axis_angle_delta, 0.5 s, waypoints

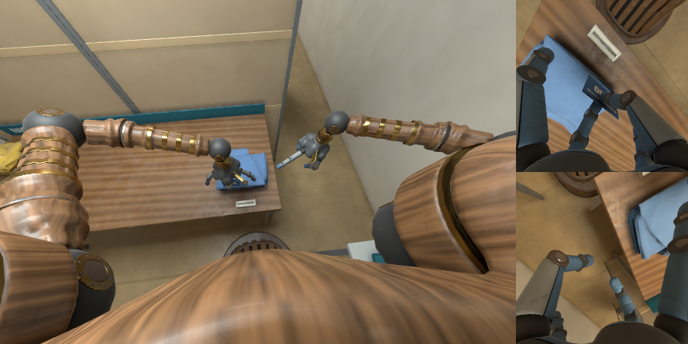R 501 -307 229, 9 17 -98, 96 25 13, 50, tips 0 -35 179, 146 0 158, 0 35 179, -146 0 158. L 464 67 178, 0 0 -100, -100 7 0, 0, tips 0 9 178, 116 0 176, 0 -9 178, -117 0 176. Base. Camera 99 -13 971, 44 -7 -89, -16 -99 0

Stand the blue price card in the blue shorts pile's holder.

right position: 0.0 0.0 0.0; rotation: -0.98 -0.10 -0.17 0.1; thumb: 0.0 0.0 0.0; index: 0.0 0.0 0.0; middle: 0.0 0.0 0.0; ring: 0.0 0.0 0.0
left position: 0.0 0.0 0.0; thumb: 0.0 -0.7 -0.4; index: 0.0 0.0 0.0; middle: 0.0 1.1 -0.7; ring: 0.0 0.0 0.0
base: -0.1 -4.3 -0.1
